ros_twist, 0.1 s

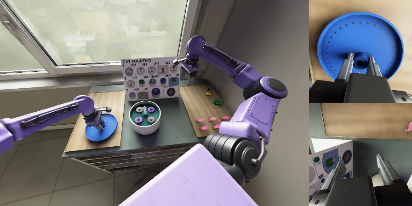R 460 -500 196, 0 0 -100, -97 23 0, 74. L 548 74 34, 0 0 -100, 89 -45 0, 33. Base. Head -32 50. Camera 115 -41 612, 54 -34 -77, -54 -84 0

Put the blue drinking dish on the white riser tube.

right_twist: {linear: {x: 0.000, y: 0.000, z: 0.000}, angular: {x: 0.00, y: 0.00, z: 0.00}}
right_gripper: {position: 0.074}
left_twist: {linear: {x: -0.003, y: -0.017, z: 0.175}, angular: {x: 0.00, y: 0.00, z: 0.00}}
left_gripper: {position: 0.001}
cmd_vel: {linear: {x: 0.000, y: 0.000}, angular: {z: 0.00}}
head: {pan: 0.00, tilt: 0.00}
